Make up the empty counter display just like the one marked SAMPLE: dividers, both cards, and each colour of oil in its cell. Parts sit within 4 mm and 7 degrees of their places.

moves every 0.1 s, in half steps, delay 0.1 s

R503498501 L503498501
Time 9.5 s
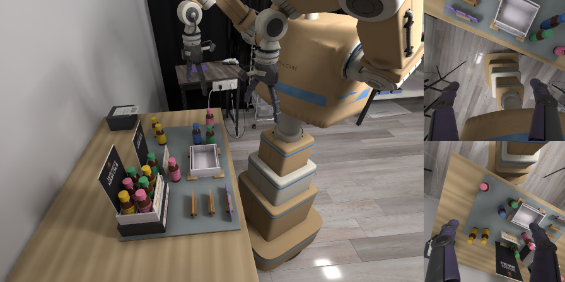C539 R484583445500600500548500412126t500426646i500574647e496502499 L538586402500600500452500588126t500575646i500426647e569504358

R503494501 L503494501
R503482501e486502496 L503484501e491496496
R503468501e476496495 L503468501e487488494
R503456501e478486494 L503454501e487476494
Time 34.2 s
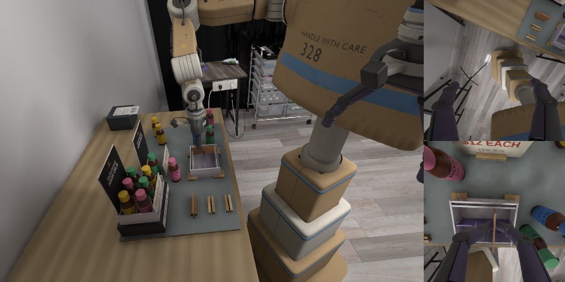C539 R486629405501600502491498600000t500493645i500507646e481524445 L562554318500600500452500588126t500575646i500426647e595472275

R502508499
R503510501
R503510501
R501508502
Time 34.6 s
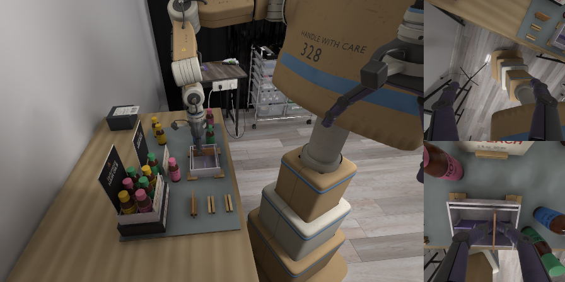C539 R486632404501600502491498600000t500493645i500507646e481526444 L562554318500600500452500588126t500575646i500426647e595472275

R501508502
R503508501
R503510501
R503510501
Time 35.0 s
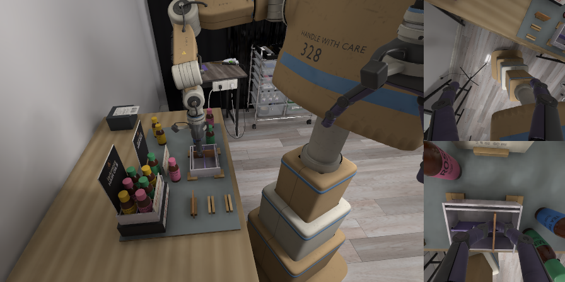C539 R486634404501600502491498600000t500493645i500507646e481528443 L562554318500600500452500588126t500575646i500426647e595472275

R503510501
R501506502
hold
hold
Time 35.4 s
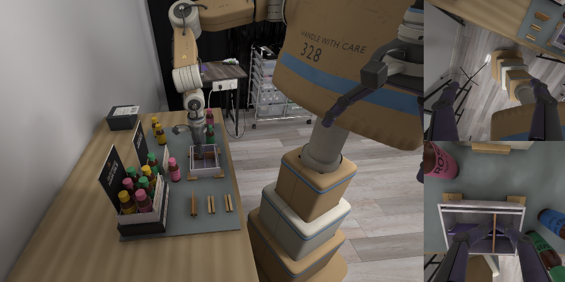C539 R486636404501600502491498600000t500493645i500507646e482529443 L562554318500600500452500588126t500575646i500426647e595472275

hold
hold
hold
Rt500506498i500490496
R503500501t500501500i500499500
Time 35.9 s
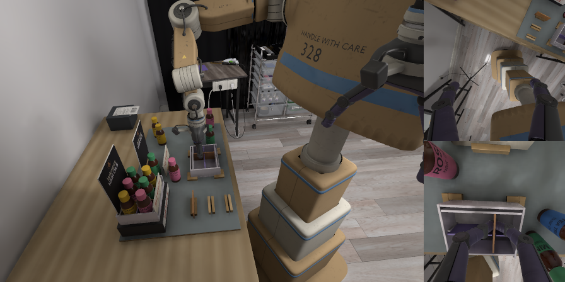C539 R486636405501600502491498600000t500493645i500507646e482529443 L562554318500600500452500588126t500575646i500426647e595472275

Rt500498500i500502500
R503494501t500496500i500504500
R502478499500504500500t500493500i500507500
R501462497500510500500t500493500i500507500
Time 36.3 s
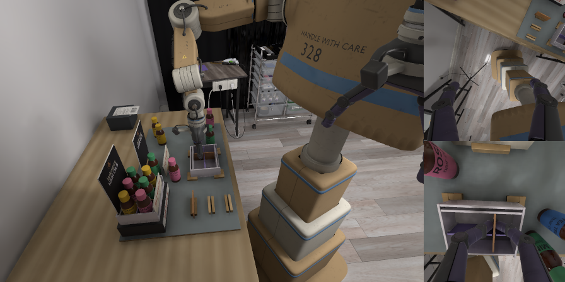C539 R486636404501600502491498600004t500489646i500510647e482529443 L562554318500600500452500588126t500575646i500426647e595472275

R499458487501520502500t500496500i500505500
R499466470501532502500i500502500
R496476449500546500500
R493486432500558500500
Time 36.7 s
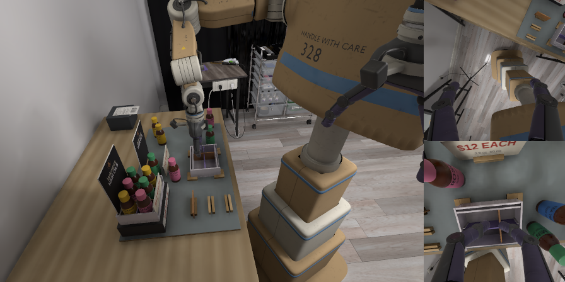C539 R485629400500600502509498600015t500484646i500515647e481526442 L562554318500600500452500588126t500575646i500426647e595472275

R494494430500562500500
R495498431499564503500
R499500434499564503500
R497500435499566503500
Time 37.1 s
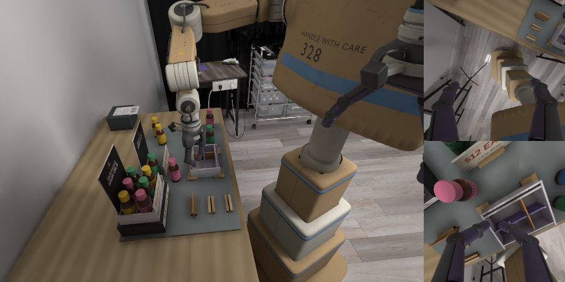C539 R483628385501600502552498585015t500484646i500515647e483528431 L562554318500600500452500588126t500575646i500426647e595472275

R497502435498566501500
R498502432497566502500
R498502432499564503500
R500502431499562503500
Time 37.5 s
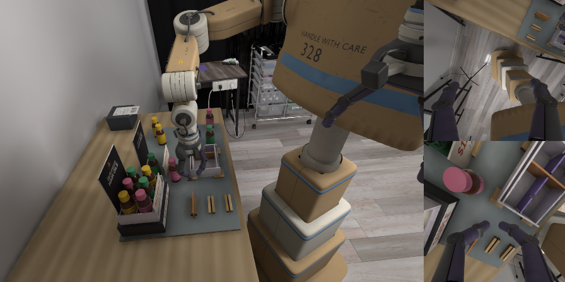C539 R483629371501600501585499552015t500484646i500515647e488533419 L562554318500600500452500588126t500575646i500426647e595472275

R502504432499558503500
R501504437499550503500
R501508453499536503500
R500508472498522504500
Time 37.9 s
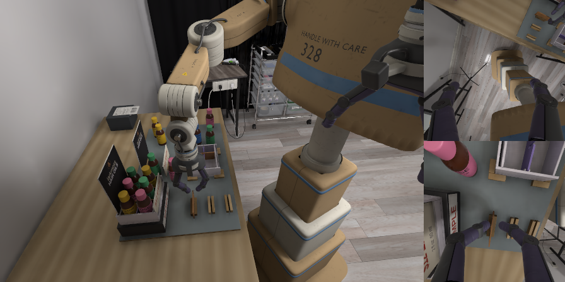C539 R483631357501600501599499515015t500484646i500515647e498537403 L562554317500600500452500588126t500575646i500426647e595472275

R499506491
R500502500498502501500
hold
hold
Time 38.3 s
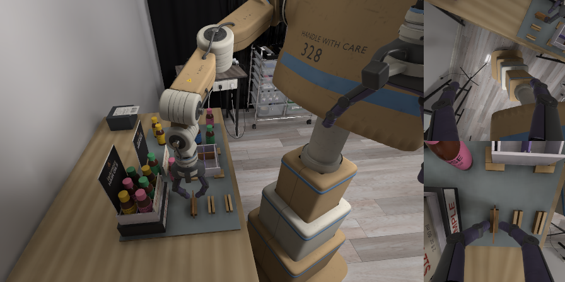C539 R482632354500600500600500509015t500484646i500515647e504539398 L562554317500600500452500588126t500575646i500426647e595472275

hold
hold
R501496506
R501494511
hold
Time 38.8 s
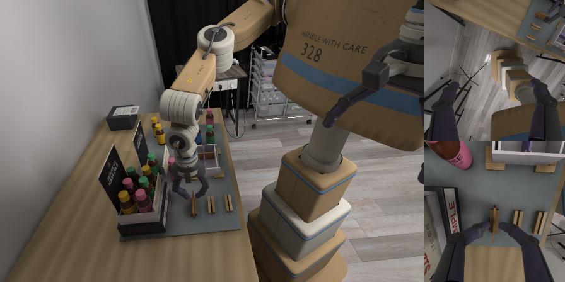C539 R482632354500600500600500509015t500484646i500515647e504539397 L562554317500600500452500588126t500575646i500426647e595472275

hold
hold
R504510507t500502500i500498500
R504522507t500505500i500495500
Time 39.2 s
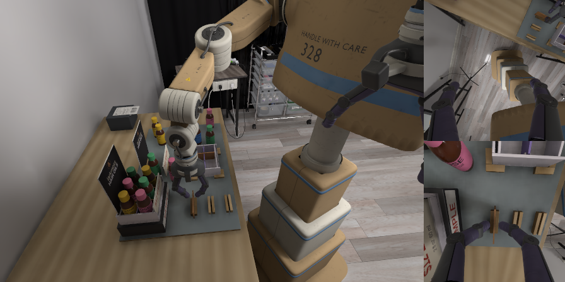C539 R482632355500600500600500509015t500484646i500515647e503538399 L562554317500600500452500588126t500575646i500426647e595472275

R503522505
R502516503t500505500i500495500e515514489
R502508503t500505500i500495500e508508493
R503502505t500505500i500495500e504504495
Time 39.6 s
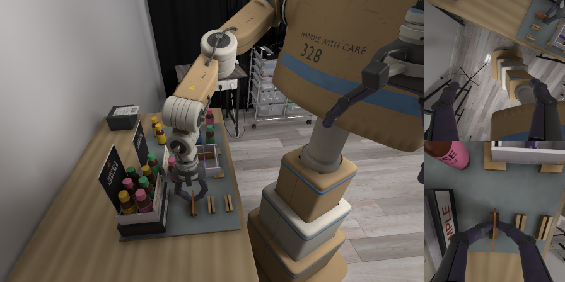C539 R482637355500600500600500509004t500490646i500510647e506541397 L562554317500600500452500588126t500575646i500426647e595473275

Rt500505500i500495500
Rt500504498i500493497
R503496505t500508495i500486492
R503490505t500512493i500480489
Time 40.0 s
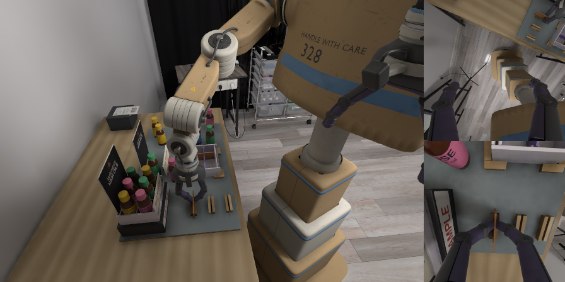C539 R482637355500600500600500509000t500492646i500508647e506542397 L562554317500600500452500588126t500575646i500426647e596473275

R504472507500492500500i500482490
R504454511500482500500i500482491
R505446525500464500500
R508446542499446498500
